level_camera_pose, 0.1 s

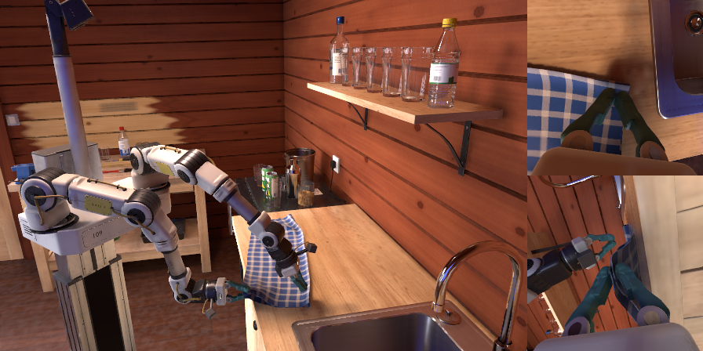R -76 726 1024, 100 0 -8, 0 100 -1, 2. L 100 708 1021, 46 88 -8, -17 0 -99, 0. Camera 1678, -1 32 95, 100 3 0
R481682506600500492500600499002 L525677505546588492483500401000

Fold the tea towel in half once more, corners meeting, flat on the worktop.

R481682506600500492500600499000 L521680506547588494486501401037
